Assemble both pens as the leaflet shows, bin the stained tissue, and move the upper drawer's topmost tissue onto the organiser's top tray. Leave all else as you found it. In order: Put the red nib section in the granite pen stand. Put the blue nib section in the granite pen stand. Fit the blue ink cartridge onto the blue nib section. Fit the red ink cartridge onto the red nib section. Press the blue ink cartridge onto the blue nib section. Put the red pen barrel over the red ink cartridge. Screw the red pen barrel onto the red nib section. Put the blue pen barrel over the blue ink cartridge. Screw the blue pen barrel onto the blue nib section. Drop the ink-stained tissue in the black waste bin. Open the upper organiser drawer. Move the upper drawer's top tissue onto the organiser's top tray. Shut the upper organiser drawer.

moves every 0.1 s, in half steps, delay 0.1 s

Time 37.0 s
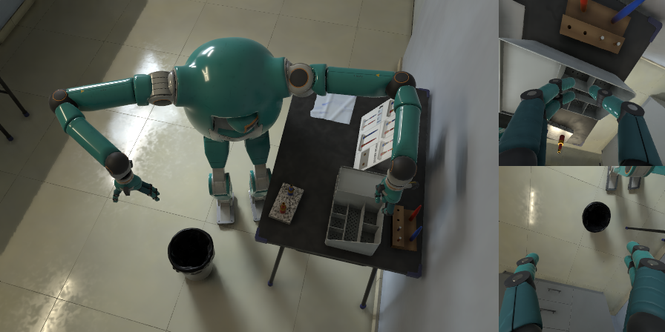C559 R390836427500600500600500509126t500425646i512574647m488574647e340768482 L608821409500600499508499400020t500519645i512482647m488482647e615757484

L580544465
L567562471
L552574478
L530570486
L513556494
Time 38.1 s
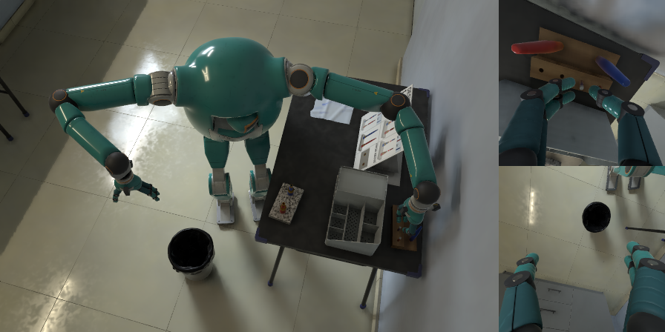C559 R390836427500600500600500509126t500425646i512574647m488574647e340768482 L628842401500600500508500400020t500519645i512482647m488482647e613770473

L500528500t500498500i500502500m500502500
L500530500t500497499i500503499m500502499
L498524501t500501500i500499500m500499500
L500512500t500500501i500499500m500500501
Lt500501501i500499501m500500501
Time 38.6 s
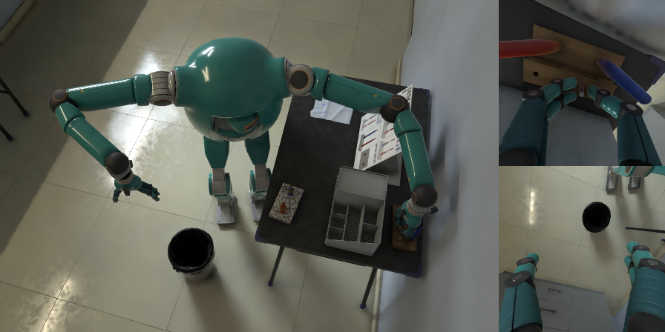C559 R390836427500600500600500509126t500425646i512574647m488574647e340768482 L628847401500600500508500400015t500516645i512485646m488484646e613772472

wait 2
Lt500497500m500503500
hold
Lt500497500
Lt500496500m500503500
Lt500496500m500503500
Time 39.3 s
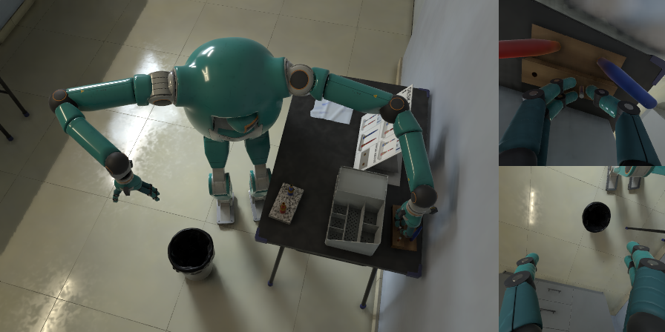C559 R390836427500600500600500509126t500425646i512574647m488574647e340768482 L628848401500600500508500400012t500514646i512484647m488487647e613772472

Lt500496499m500503499
Lt500495499m500504499
Lm500504499
hold
Lt500497499m500504499
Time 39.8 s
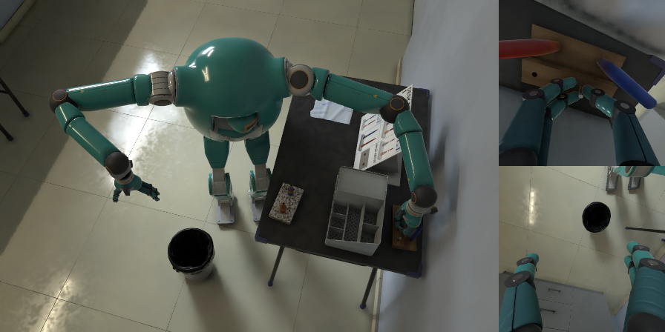C559 R390836427500600500600500509126t500425646i512574647m488574647e340768482 L628848401500600500508500400005t500509645i512484647m488490647e613772472

Lt500496499
Lt500495498m500505498
L500498500
L500490500
L500480500
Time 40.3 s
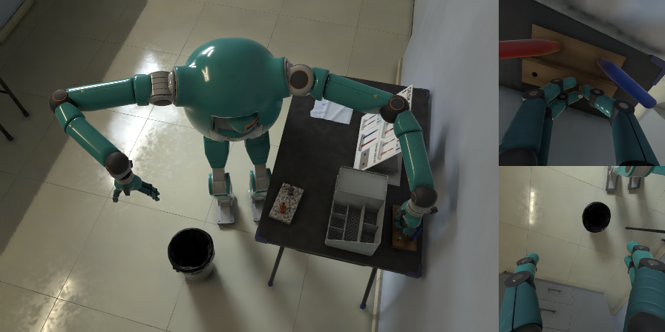C559 R390836427500600500600500509126t500425646i512574647m488574647e340768482 L628847401500600500508500400004t500507645i512484647m488490647e613772472

L500476500
L500480500
L500490500
hold
L500500500
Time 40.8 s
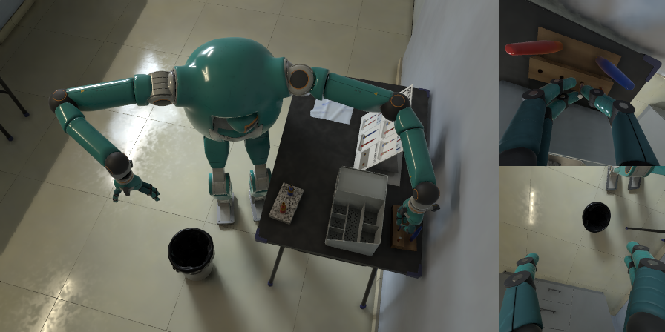C559 R390836427500600500600500509126t500425646i512574647m488574647e340768482 L628843401500600500508500400004t500507645i512484647m488490647e613770473

hold
L498496501
L496474501
L490448503
L476428509
L460420517
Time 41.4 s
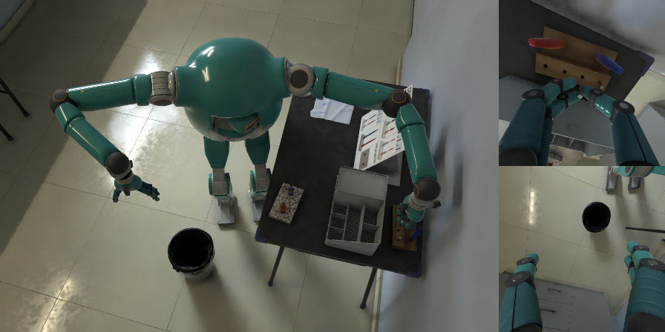C559 R390836427500600500600500509126t500425646i512574647m488574647e340768482 L626835402500600499508499400004t500507645i512484647m488490647e613768474

L445424524
L432436530
L421448533
L415458536
L411468536503500500500
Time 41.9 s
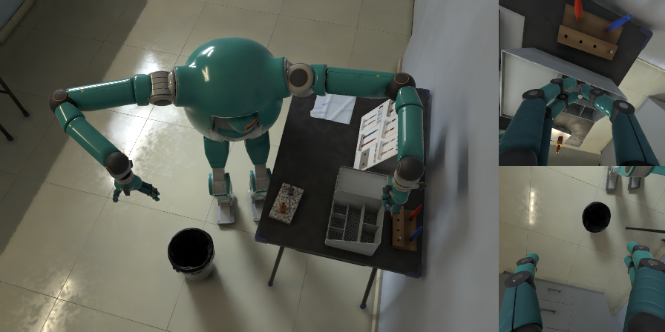C559 R390836427500600500600500509126t500425646i512574647m488574647e340768482 L608817409501600499508499400004t500507645i512484647m488490647e615758483

L409476538
L407484537
L407488537
L408494539e497490497
L408498539
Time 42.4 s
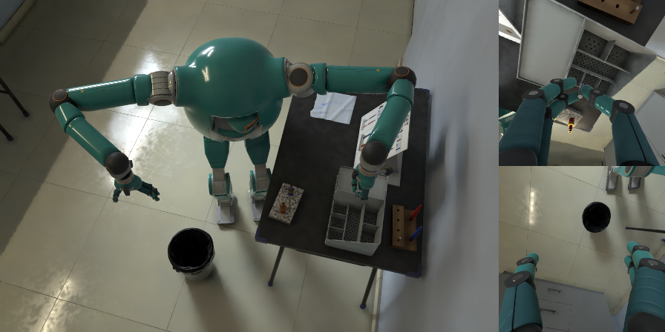C559 R390836427500600500600500509126t500425646i512574647m488574647e340768482 L580812420501600500508500400004t500507645i512484647m488490647e615753486

L407504537
L408510536
L408512536
L408518539
L409524538
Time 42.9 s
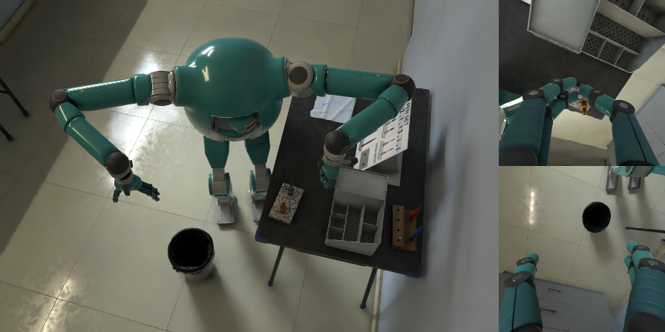C559 R390836427500600500600500509126t500425646i512574647m488574647e340767482 L555815431501600500508500400004t500507645i512484647m488490647e613757476

L413532535e477526437
L418544533
L427552531
L450552520
L473546512
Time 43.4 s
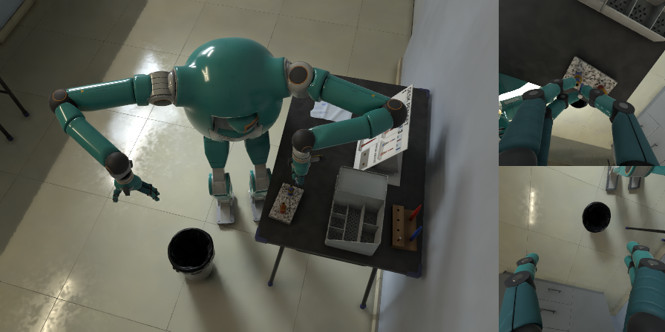C559 R390836427500600500600500509126t500425646i512574647m488574647e340768482 L535826438500600500508500400004t500507645i512484647m488490647e607765462

L489526506
L498508501
hold
hold
L500502500505500503500
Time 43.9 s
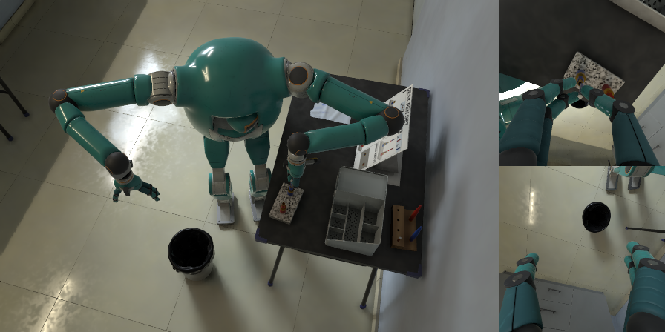C559 R390836427500600500600500509126t500425646i512574647m488574647e340768482 L533830439500600500508500400004t500507645i512484647m488490647e605769458

L500502497511500507500
L500504497511500507500
L502504499508500506500
hold
L500500500
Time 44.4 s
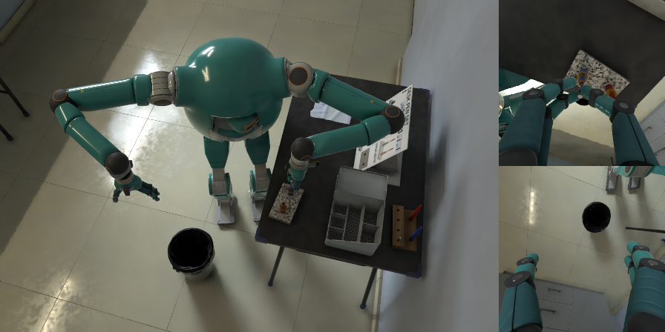C559 R390836427500600500600500509126t500425646i512574647m488574647e340768482 L533831439495600508508508401004t500507645i512484647m488490647e606770460

hold
hold
L498502501
hold
hold
hold
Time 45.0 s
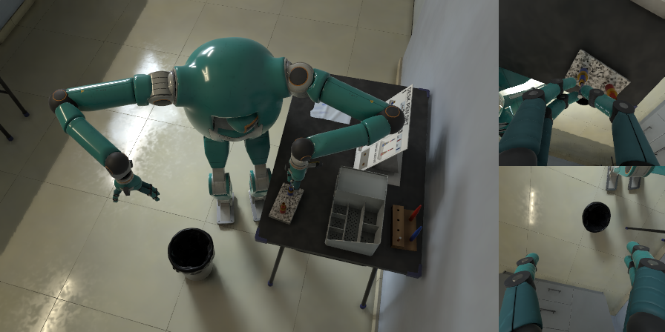C559 R390836427500600500600500509126t500425646i512574647m488574647e340768482 L533831439495600507508508401003t500507645i512484647m488490647e606770460

L499502498502500499500
L497502500503500497500
hold
hold
hold
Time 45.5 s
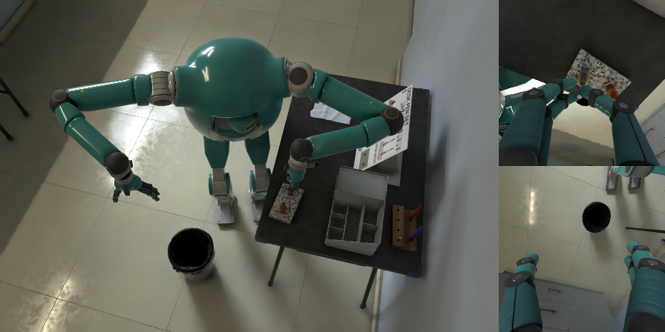C559 R390836427500600500600500509126t500425646i512574647m488574647e340768482 L532831439496600509508509401003t500507644i512484647m488490647e605770459

L502500499502500499500
L502500499504500499500
hold
hold
hold
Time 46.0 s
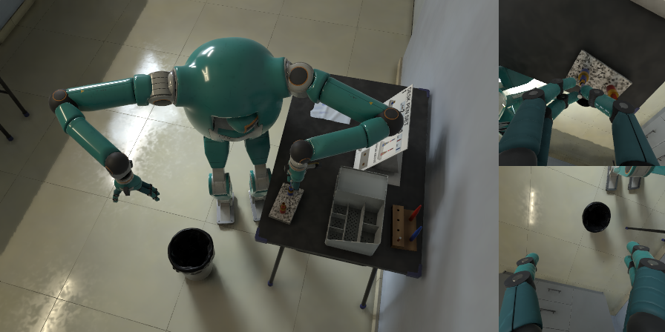C559 R390836427500600500600500509126t500425646i512574647m488574647e340768482 L533831439496599511508511401003t500507644i512484647m488490647e605770458

hold
L500502500
L500504500
L500506500
L500506500
L500508500
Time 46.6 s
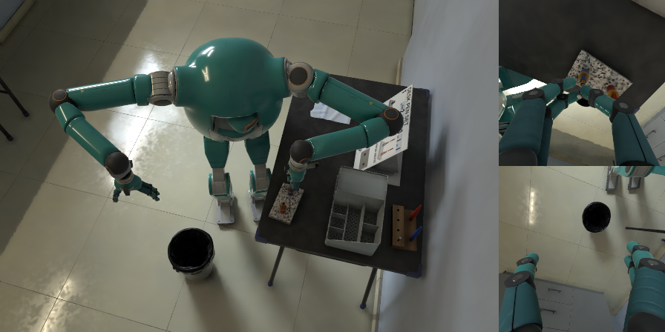C559 R390836427500600500600500509126t500425646i512574647m488574647e340768482 L533832439496599511508511401003t500507644i512484647m488490646e605771458

L500512500
L500514500
L500514500
L500514500
hold
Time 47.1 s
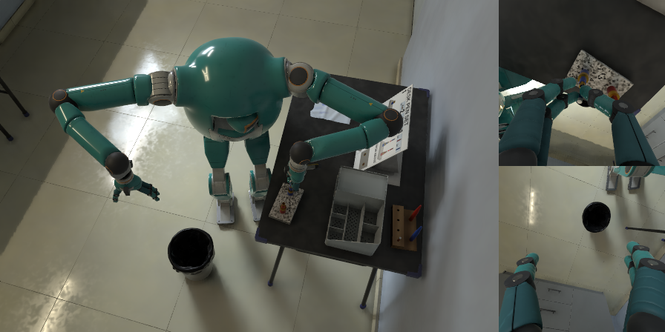C559 R390836427500600500600500509126t500425646i512574647m488574647e340768482 L533834439496599511508511401001t500505644i512484647m488491646e605772458

Lt500503501m500501500
hold
hold
hold
L500496500
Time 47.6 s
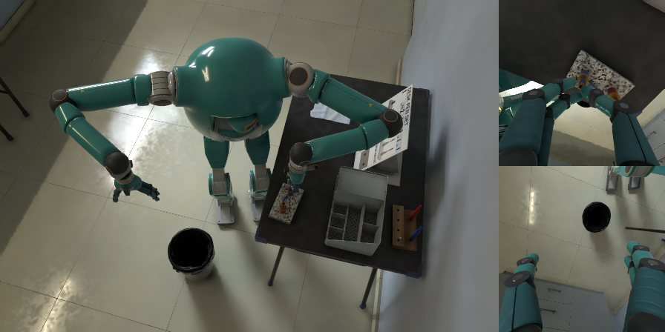C559 R390836427500600500600500509126t500425646i512574647m488574647e340768482 L533835439496599511508511401002t500507644i512484647m488494645e604772458

L500492500
hold
L500498500
hold
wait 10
R516498497500492500500t500508500i500492500m500492500 L507488496t500512501i500498499m500488501
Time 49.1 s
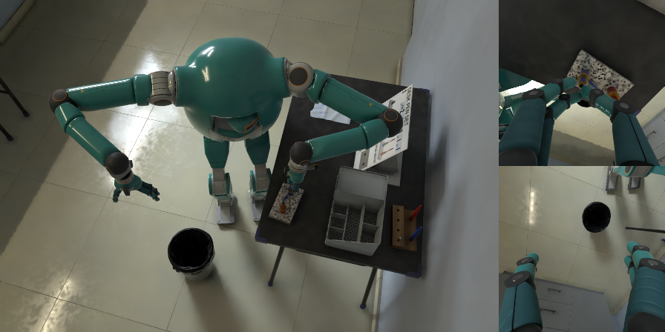C559 R390836427500600500600500509126t500425646i512574647m488574647e340768482 L533834439496599511508511401002t500507644i512484647m488494645e605772458

R531496493500482500500t500512500i500488500m500488500 L515474493500498500500
R536492491500478500500t500511500i500489500m500489500e514470460 L518470490
R541492490500476500500t500509499i500490499m500490499e505522465 L529474484497496500500
R546492490499474498500t500507500i500489500m500489500e506572459 L542478476e519472533
R552492491500472500500t500506500i500489500m500489500 L553480473499496498500
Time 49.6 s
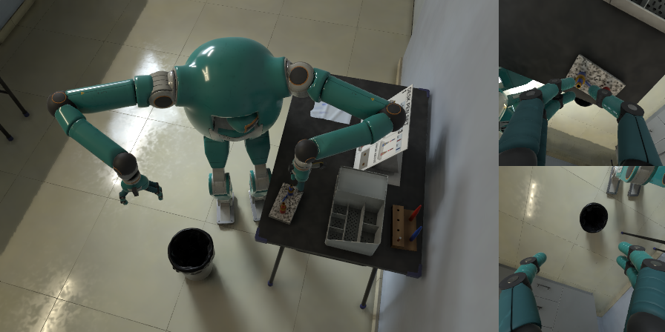C559 R398835426500600500597500524105t500438646i512560647m488560647e342765474 L537828437496599510510510401020t500519645i512482646m488483646e607768462

R562490491500466500500t500506500i500488500m500488500 L565480465497494500500
R575492490500460500500t500507500i500489497m500489497 L581486460499494498500
R583488491500458500500t500507500i500489493m500489493 L591484454496494498500
R586490494500456500500t500508499i500487486m500487486e557546415 L593486453496492498500
R586490497500456500500t500509498i500488487m500488487e557514418 L592490451497492500500
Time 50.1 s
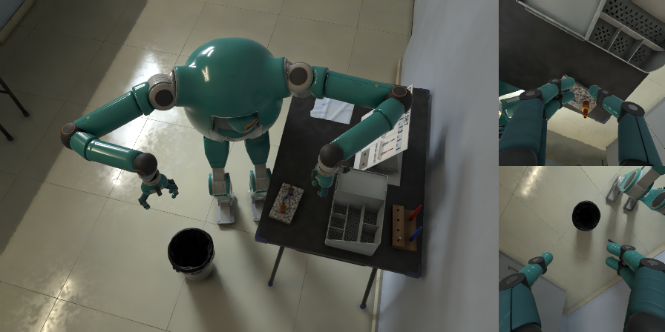C559 R416832424500600500584500555077t500448646i512542644m488542644e350785456 L557823427496600507515508401021t500519645i512482646m488482646e612761474

R586490497500458500500t500509494i500489491m500489491e556496420 L592492451497492497500
R584492499500458500500t500509490i500490496m500490496e565494424 L593496453497492497500
R585492500500458500500t500511487i500491499m500491499e566488428 L593498453496492498500
R587492502500458497500t500511489i500489499m500489499e571482435 L594502451496494498500
R586492504502460499500t500509494i500495500m500495500e574484439 L594504451496494498500
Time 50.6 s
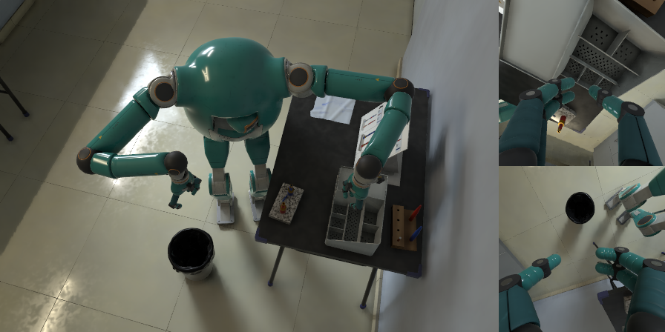C559 R440830423499600499555501584044t500463636i512525631m488525631e368786435 L582821414497600505522506403021t500519645i512482646m488482646e614759479

R585494506502460499500t500506498i500495500m500495500e577482445 L592510451497492497500
R585494506499458498500t500505500e579480451 L592514451496492495500
R585496506499458498500t500505500e587490458 L590520452495492497500
R586496507500458500500t500508500 L589528454495492497500
R586496507502458499500 L583544456497494497500
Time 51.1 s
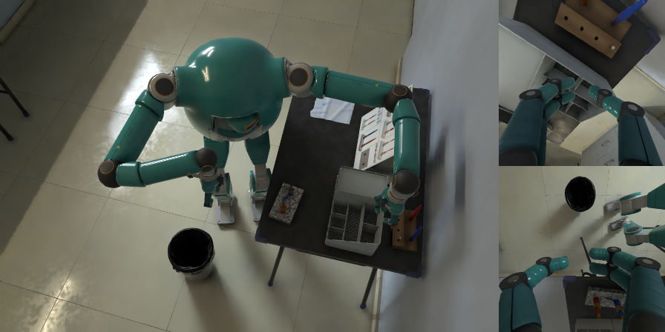C559 R463828425500600499518501598026t500474630i512517631m488517631e390781420 L608824401498600502529503404021t500519645i512482646m488482646e613763474

R586496507502456499500t500506500e585476474 L572560459497494497500
R584498509499456498500t500500499i500498499m500498499e583470479 L553566470
R586498510499454498500t500502498i500496499m500496499e587484486 L530560483497498497500
R585500513500454500500t500501499i500499499m500499499 L512544493
R584500511500452500500t500502500i500501500m500501500 L505518496
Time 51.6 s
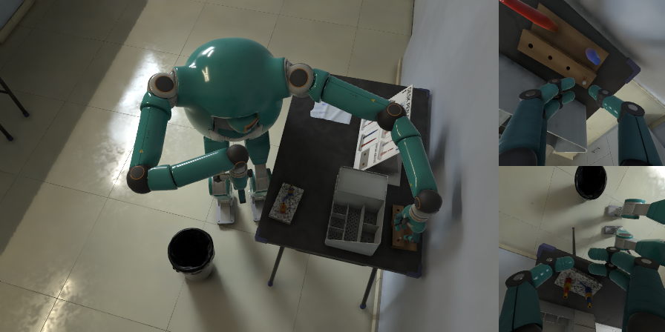C559 R487828427499600500476500597018t500481629i512515630m488515630e414778413 L625839393500600501533501406021t500519645i512482646m488482646e608772464

R584504511502450499500t500501501
R586502510500446497500
R586504510499446498500
R584508511499450498500
R577510509499464498500
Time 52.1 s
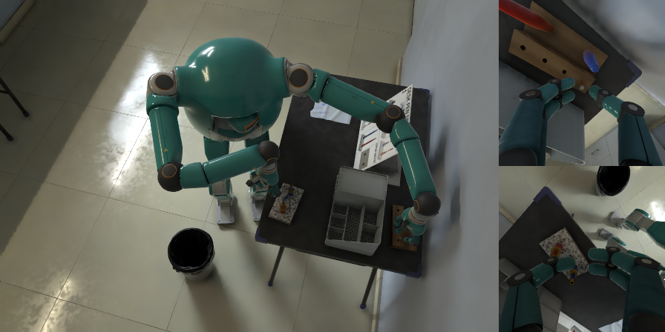C559 R513828431499600500430500571017t500482629i512516630m488516630e443777416 L626841392500600500533500406021t500519645i512482646m488482646e608773464

R563510508499484498500
R542508504
R517504502
hold
R499500498500500500500
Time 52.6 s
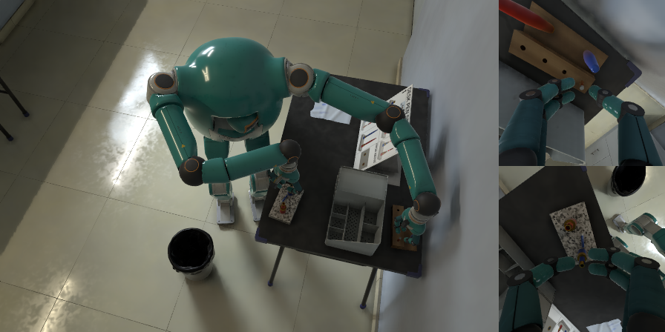C559 R525830432500600499422500562017t500482629i512516630m488516630e451777419 L626841392500600500533500406021t500519645i512482646m488482646e608773464

hold
R500500500
R500510500500498500500
R497528500
R496542498500498500500
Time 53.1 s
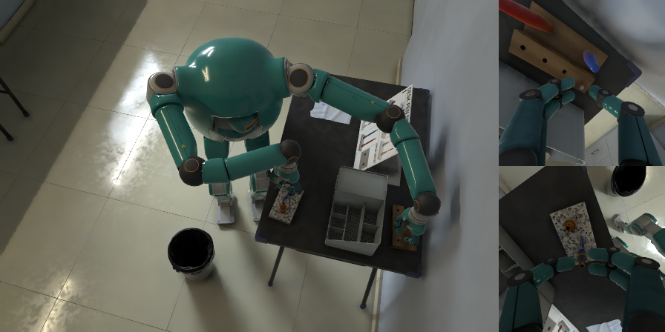C559 R525831432500600499421500562017t500482629i512516630m488516630e451777419 L626841392500600500533500406021t500519645i512482646m488482646e608773464

R496550498
R499554498
R500554500
R500552500
R498548501
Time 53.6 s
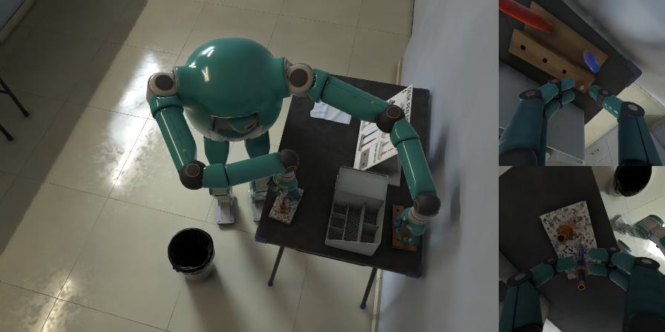C559 R524845432500600499421500561017t500482629i512516630m488516630e451785420 L626841392500600500533500406021t500519645i512482646m488482646e608773464

R500536500
R500516500
hold
hold
R500508500
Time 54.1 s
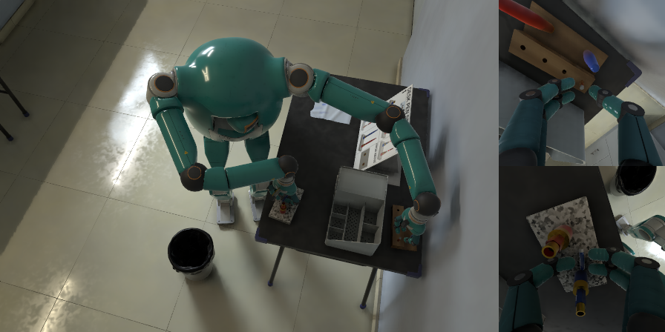C559 R524852432500600500421500561017t500482629i512516630m488516630e450789421 L626841392500600500533500406021t500519645i512482646m488482646e608773464

R499514498
R500514500
R500510500
R498506501
hold
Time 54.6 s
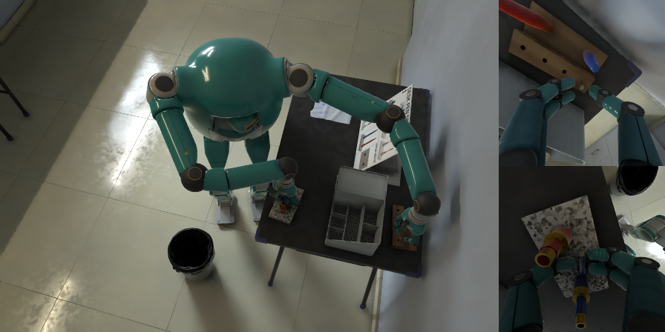C559 R524855432500600499421500561017t500482629i512516630m488516630e450791421 L626841392500600500533500406021t500519645i512482646m488482646e608773464

R500500500
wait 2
R500504500e499494498
R500506500
R500504500
hold
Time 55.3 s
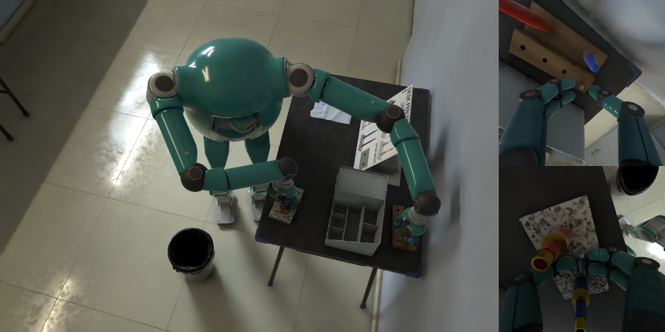C559 R524856432500600499421500561017t500482629i512516630m488516630e450790421 L626841392500600500533500406021t500519645i512482646m488482646e608773464

hold
R500502500
R500504500
hold
Rm500500501
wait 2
Rt500505501i500496501m500496501
hold
Ri500495500m500495500
Rt500503500i500495500m500495500
Rt500503500i500495500m500495500
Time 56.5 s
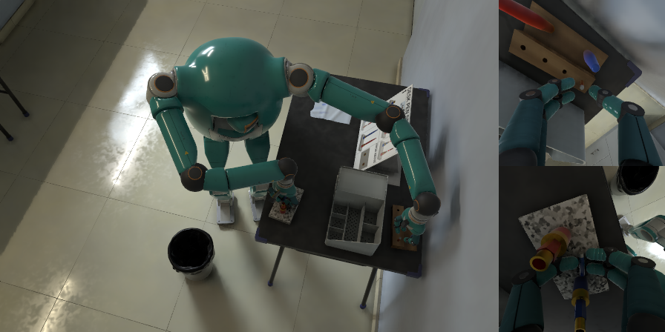C559 R524856432500600499421500561009t500487630i512513631m488513631e450790421 L626841392500600500533500406021t500519645i512482646m488482646e608773464

Rt500503500i500495500m500495500
Rt500503500i500495500m500495500
Rt500500499i500500499m500500499
Rt500502498i500499499m500499499
hold
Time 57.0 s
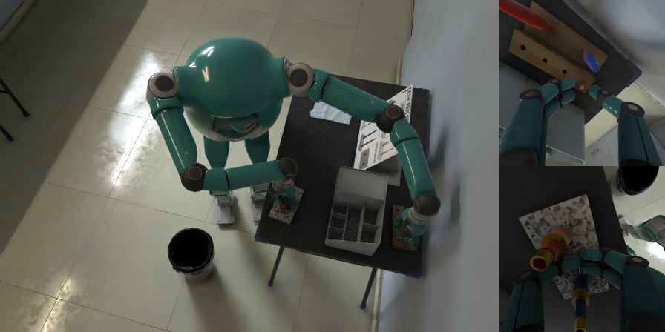C559 R524856432500600499421500561003t500489629i512508630m488508630e450790421 L626841392500600500533500406021t500519645i512482646m488482646e608773464

Ri500498499m500498499
hold
hold
R500496500
R500488500
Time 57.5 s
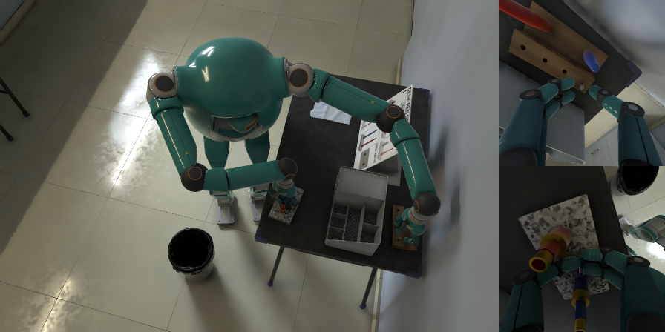C559 R524856432500600499421500561002t500489629i512508630m488508630e450790421 L626841392500600500533500406021t500519645i512482646m488482646e608773464

R500484500
R500484500
R502484499
R502480499
R499472498
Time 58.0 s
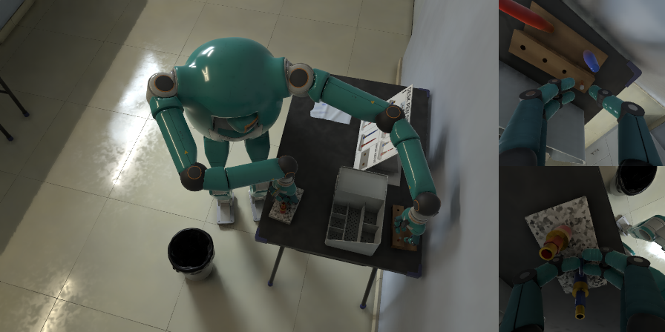C559 R524852432500600499421500561002t500489629i512508630m488508630e450788421 L626841392500600500533500406021t500519645i512482646m488482646e608773464

R499460498
R500450500
R501446502
R501450502
R500458500
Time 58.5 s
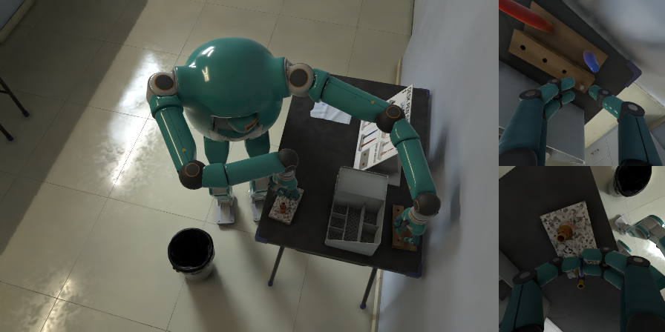C559 R524841432500600499421500561002t500489629i512508630m488508630e450783419 L626841392500600500533500406021t500519645i512482646m488482646e608773464

R500476500
hold
hold
hold
R508496488488492494500
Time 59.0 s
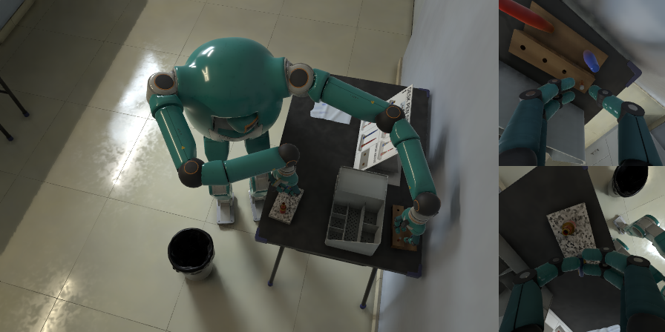C559 R524835432500600499421500561002t500489629i512508630m488508630e451779419 L626841392500600500533500406021t500519645i512482646m488482646e608773464

R518490475474484487500
R525486464462478482500
R530484460454476478500
R530484460451474478500
R530484460450472479500
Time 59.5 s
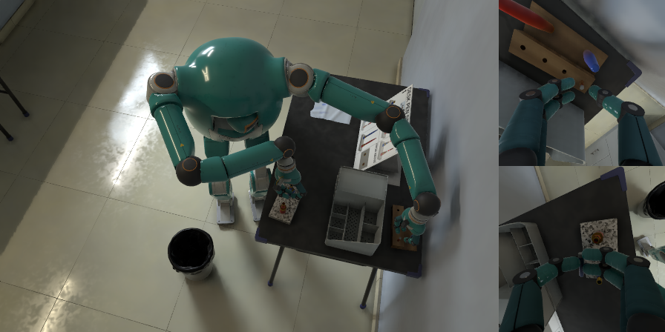C559 R530832423517594470414528542002t500489629i512508630m488508630e450775418 L626841392500600500533500406021t500519645i512482646m488482646e608773464

R529484463449472482500
R527486467448472483500
R523488471448470483500
R521492475447470486500
R519492479449472488500
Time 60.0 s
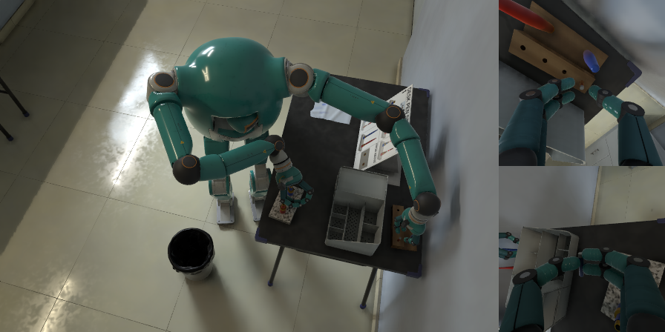C559 R539827412545563437416553493002t500489629i512508630m488508630e448772417 L626841392500600500533500406021t500519645i512482646m488482646e608773464

R519492485449470488500
R514494491448468491500
R510498497447468492500
R505498506448468493500
R500500516449466495500
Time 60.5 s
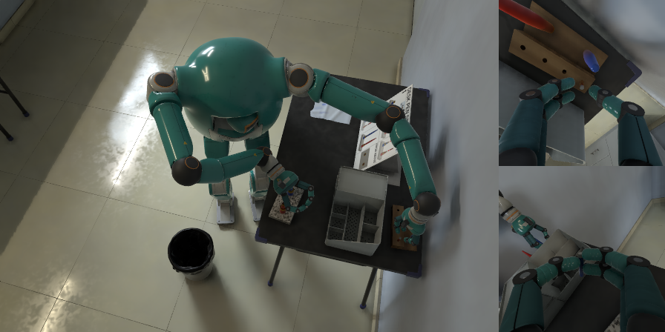C559 R543825410567528431428546449002t500489629i512508630m488508630e447773417 L626841392500600500533500406021t500519645i512482646m488482646e608773464

R495504525452462498500
R489508537456460500500
R481510552457458501500
R472512564461458503500
R469512572470460504500
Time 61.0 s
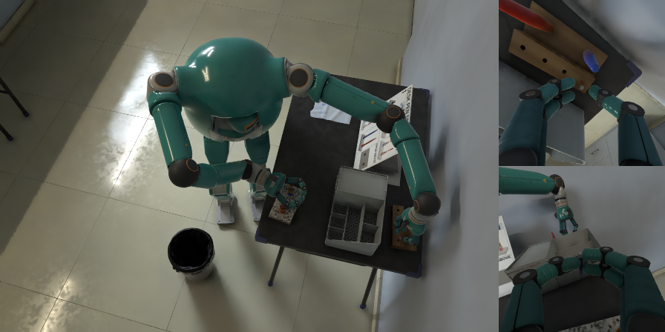C559 R540827421589502454454516412002t500489629i512508630m488508630e444774416 L626841392500600500533500406021t500519645i512482646m488482646e608773464

R469514572477462503500e499484498
R472514564485468504500e500490500
R479512550493478504500e486502496
R487506526496488501500e485508497
R495502509
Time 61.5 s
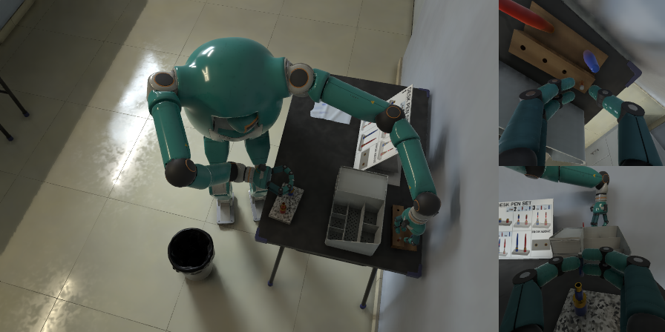C559 R532830439598500481481500402002t500489629i512508630m488508630e441773416 L626841392500600500533500406021t500519645i512482646m488482646e608773464

R500500500
hold
hold
hold
R501506502
R501512504
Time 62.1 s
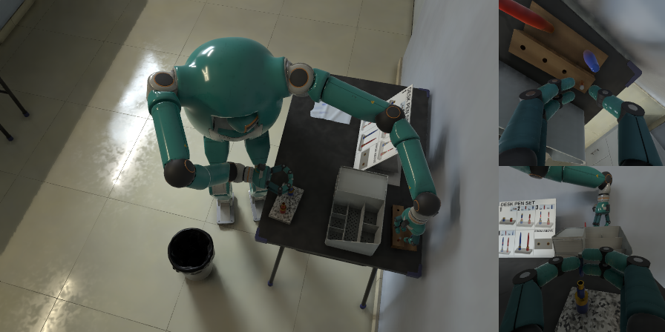C559 R532830439598500481481500402002t500489629i512508630m488508630e441773416 L626841392500600500533500406021t500519645i512482646m488482646e608773463

R500514503
R500512500
hold
hold
hold
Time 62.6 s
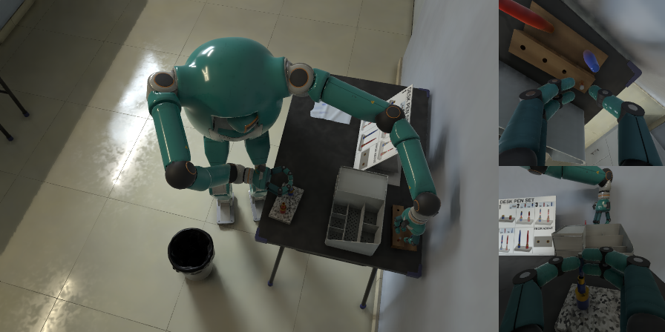C559 R532833439598500481481500402002t500489629i512508630m488508630e442775416 L626841392500600500533500406021t500519645i512482646m488482646e608773464

R500502503
R500504503e487512497
R500504503e482518497
R500504500e482516497
hold
hold
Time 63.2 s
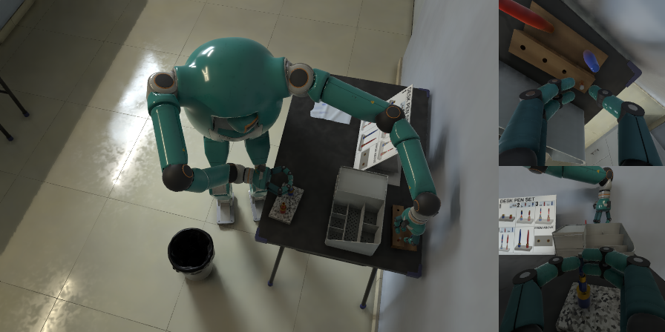C559 R532834440598500481481500402002t500489629i512508630m488508630e439779415 L626841392500600500533500406021t500519645i512482646m488482646e608773464

hold
R499502498
hold
R500504500
R500506500
R500506500
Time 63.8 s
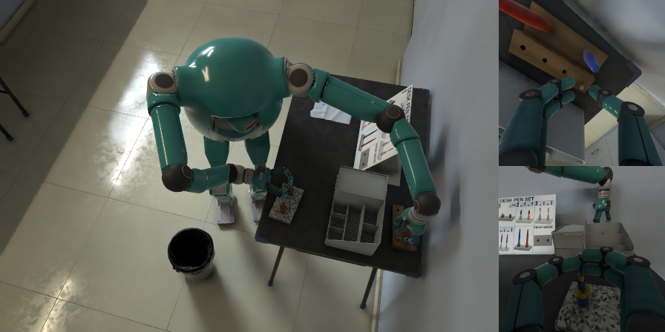C559 R532834439598500481481500402002t500489629i512508630m488508630e438779415 L626841392500600500533500406021t500519645i512482646m488482646e608773464

R500506500
hold
hold
hold
Rt500501500i500499500m500499500 L500516500t500499500m500501500
Rt500499500i500499500m500499500 L500530500t500495498i500503499m500503499
